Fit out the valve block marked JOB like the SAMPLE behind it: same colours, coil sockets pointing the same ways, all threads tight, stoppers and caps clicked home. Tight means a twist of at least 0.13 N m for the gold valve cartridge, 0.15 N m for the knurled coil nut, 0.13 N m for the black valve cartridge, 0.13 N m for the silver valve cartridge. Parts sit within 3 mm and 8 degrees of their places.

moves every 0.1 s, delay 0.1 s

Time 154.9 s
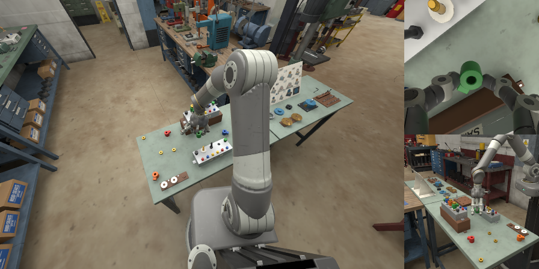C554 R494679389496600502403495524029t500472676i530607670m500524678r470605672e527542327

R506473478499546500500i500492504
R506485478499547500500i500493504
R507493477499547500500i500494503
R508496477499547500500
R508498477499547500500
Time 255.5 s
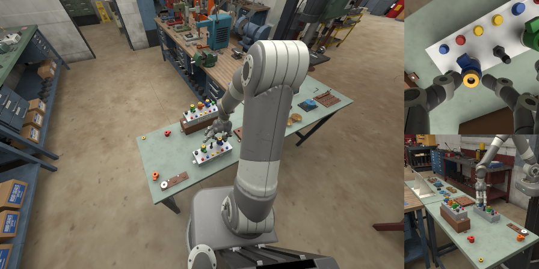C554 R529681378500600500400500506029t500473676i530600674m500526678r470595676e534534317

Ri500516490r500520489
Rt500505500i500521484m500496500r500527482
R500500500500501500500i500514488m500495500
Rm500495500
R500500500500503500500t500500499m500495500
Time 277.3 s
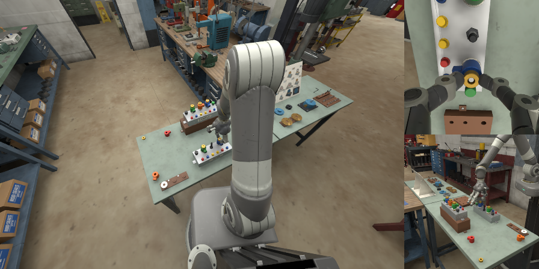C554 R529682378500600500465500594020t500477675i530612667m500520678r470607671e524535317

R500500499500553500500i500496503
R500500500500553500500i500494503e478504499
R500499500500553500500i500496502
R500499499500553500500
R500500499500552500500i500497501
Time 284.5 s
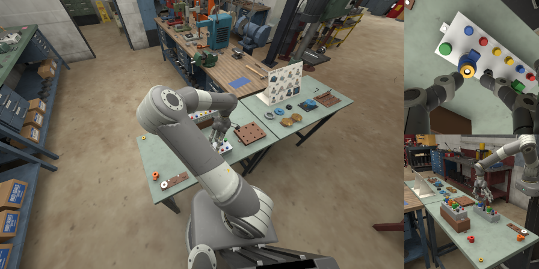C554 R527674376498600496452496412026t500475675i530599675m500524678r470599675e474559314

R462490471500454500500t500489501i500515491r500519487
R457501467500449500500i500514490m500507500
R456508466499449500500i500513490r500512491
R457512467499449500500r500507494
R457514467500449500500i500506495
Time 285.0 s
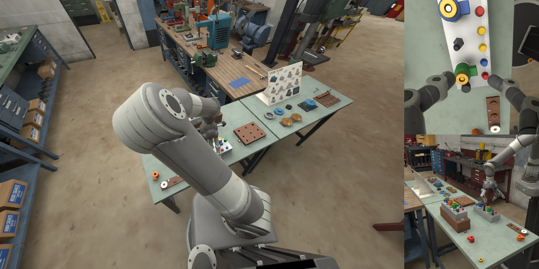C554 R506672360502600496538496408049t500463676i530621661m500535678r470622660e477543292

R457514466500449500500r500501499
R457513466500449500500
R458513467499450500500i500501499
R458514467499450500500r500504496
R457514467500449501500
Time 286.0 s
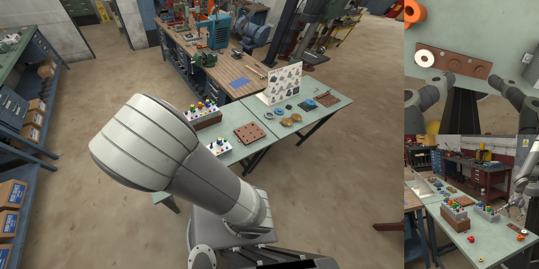C554 R458688323504600504568495573049t500463676i530623658m500536678r470622660e482536275

R464524471499456501500
R469527475499463501500
R480528484500477501500
R491526493500490501500
R498518499499497501500
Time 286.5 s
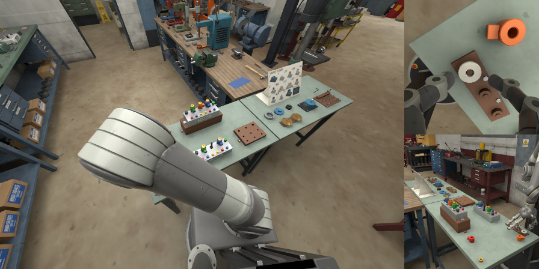C554 R442703310501600505507495600050t500463676i530623659m500536678r470622660e473543277

R501510501
hold
hold
hold
Rt500505500i500502498m500495500r500503497
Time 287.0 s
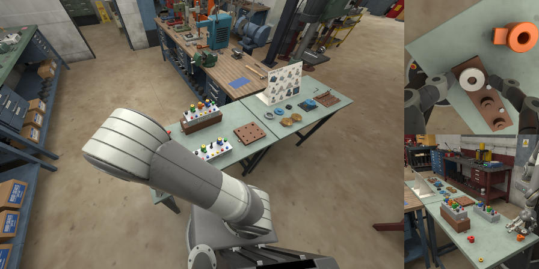C554 R442706310500600504506496600050t500463676i530623659m500536678r470622660e470546280

R500500501
R500500501501499500500t500505500m500495500
Rt500505500m500495500
Rt500505500m500495500
Rt500501500m500499500
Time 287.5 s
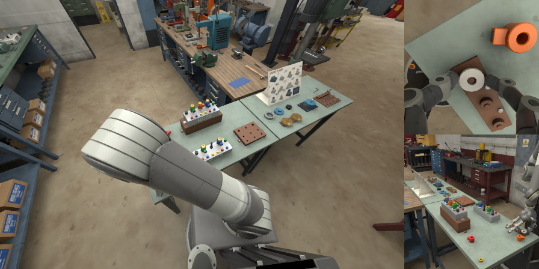C554 R442707310500600505505495600038t500469676i530622660m500530678r470621661e469547280

Rt500504498i500502498m500494498r500503497
R500499500t500509497i500498502m500487496r500499501
R500494500t500512496i500494505m500483494r500495504
R501487501500499500500i500492506m500484495r500493505
R506475504t500510497i500492506m500486496r500492506
R511465509500498500500t500506499i500494504m500492499r500492505
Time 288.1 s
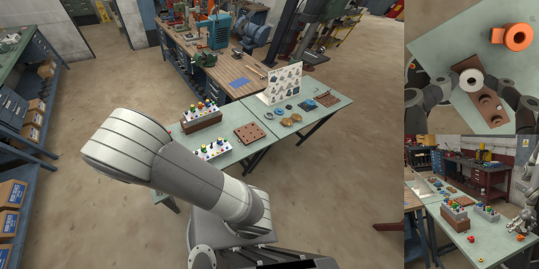C554 R442704310500600505505495600035t500470675i530615665m500528677r470615665e471545279

R523463519500495500500m500493499r500492505
R535468528499493500500t500507499m500490498
R543476535499491499500t500508498i500503498m500488496r500493504
R546483538500491499500t500509498m500486496r500494503
R545487538500491499500t500510497m500484495r500495503
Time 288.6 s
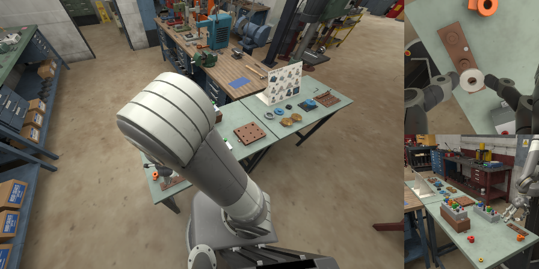C554 R456686322499600504494496600035t500470676i530604673m500529678r470605672e490532282

R546488538500491499500t500511497i500503498m500483495r500496502
R547488538500491499500r500496502
R547489538500491499500r500498501
R546489538500491500500r500498501
R546489538500490499500
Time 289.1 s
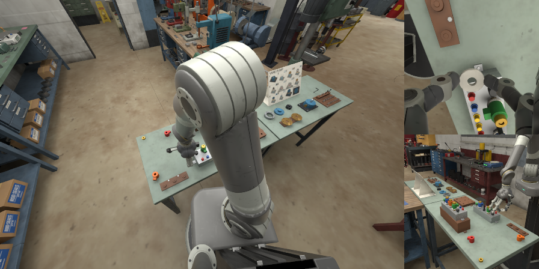C554 R482679343499600504476496597035t500470676i530605672m500528678r470598675e506527292

R546489539501490499500
R545491538501491500500
R543497535500492499500
R538503531500493499500
R527511522501495499500
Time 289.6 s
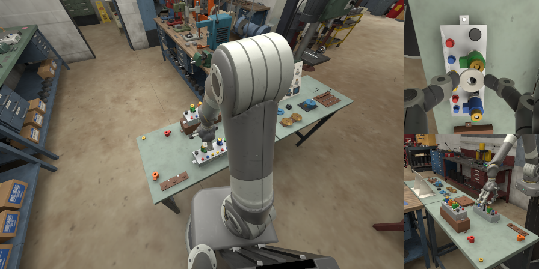C554 R507675364498600504459496591035t500470676i530605672m500528678r470597676e517528301

R516516513501497500500
R507514506
R502508502t500509497m500486495r500499500
R499503500t500508497m500487496
Rt500504499m500493498r500499500
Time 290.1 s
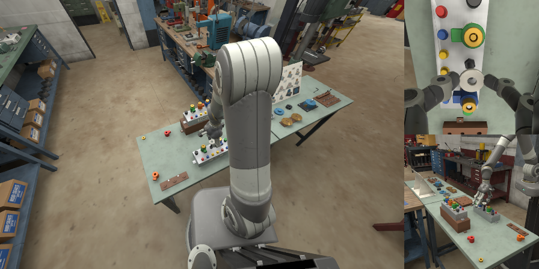C554 R516681371498600504454496589035t500470676i530605672m500528678r470596676e519532310

Ri500503498
Rt500505499r500501499
Ri500504497r500502499
R500502499
R500504499
R500505499
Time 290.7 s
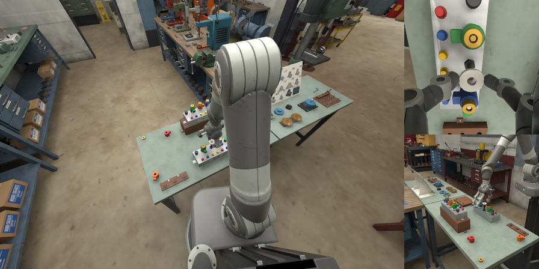C554 R515681371498600504454495589036t500470676i530605672m500528678r470597675e519532311

R500505499500499500500
R500505500e495503503
R500505500e494503503
R500505500e498503504
R501505500e500502504
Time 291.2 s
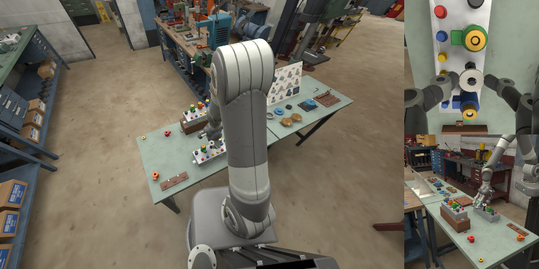C554 R515684371498600504453495588036t500470676i530604673m500528678r470597675e517533313

R501505500e499503504
R500505500e499502504
R500505500e500502504
R500505500e500502504
R500505500e499503504
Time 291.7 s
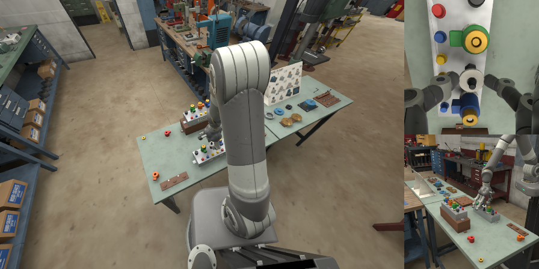C554 R516687371498600504454495588036t500470676i530604673m500528678r470597675e517535315

R500505500e499503504
R500505500e500503504
R500504500e500502503
R500504500e500502503
R500505500e500503504
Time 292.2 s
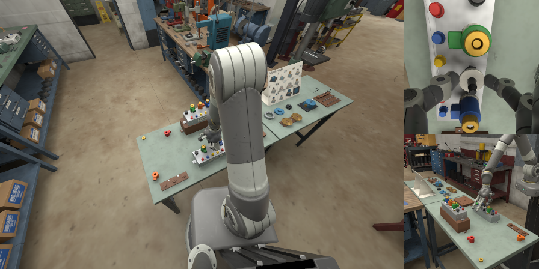C554 R515690371498600504454495588036t500470676i530604673m500528678r470597675e517536317

R500505500e500503504
R500505500e500502504
R500505500e500503504
R500505500e500503504
R500505500e500502504
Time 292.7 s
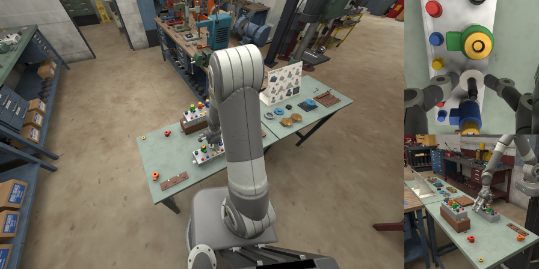C554 R515693371498600504454495589036t500470676i530604673m500528678r470597675e517538319

R500504500e500502503
Re500501502
hold
R500501500
hold
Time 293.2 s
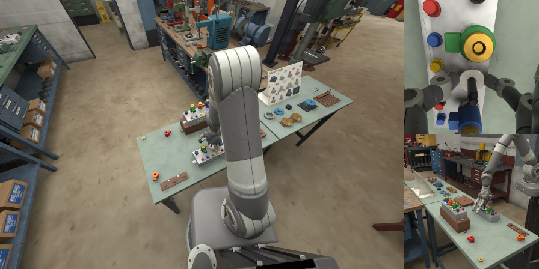C554 R515695371498600504454495588036t500470676i530604673m500528678r470597675e517539321

Rt500504499i500504497m500494499
R500500500t500501500i500502499m500498500
R500498500t500499500i500501500m500501500
R500494500t500498500m500502500
R500487499t500496500m500503500
R498473498500501500500t500496500i500499500m500504500
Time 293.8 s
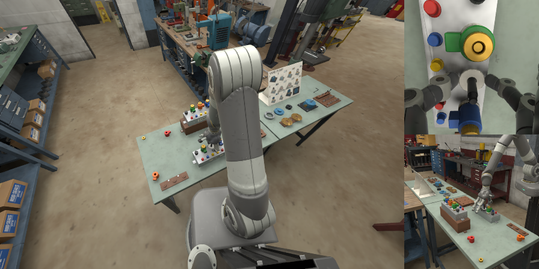C554 R515694371498600504454495588039t500468676i530604673m500530678r470597675e517538320

R493463496500504500500t500496500i500507496r500509495
R478468488500513500500i500514490r500516491
R461478480499521499500i500515490r500516490
R450491475499526499500i500512491r500515490
R446503473499528500500i500508493r500512491
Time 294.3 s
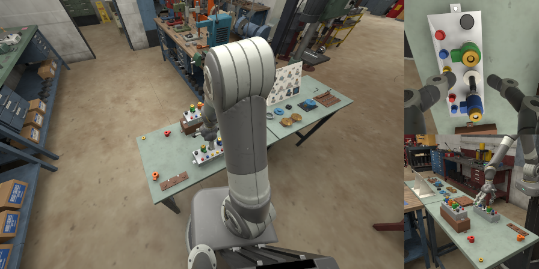C554 R506678366498600505471495595047t500464676i530616665m500534678r470611668e513530304

R446510472500529500500r500509493
R445513472500529500500i500504496
R445513471500529500500i500505496r500503497
R445513472500529500500
R446513473500529501500
